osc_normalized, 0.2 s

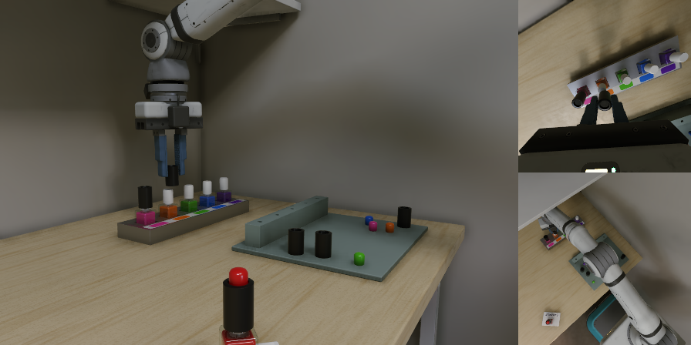R 781 -27 114, -2 0 -100, -36 -93 1, 24. Camera 239 583 225, 50 -85 -14, -86 -51 1

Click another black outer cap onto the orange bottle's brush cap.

[0.026, 0.007, 0.004, 0.000, 0.000, 0.000, 0.99]
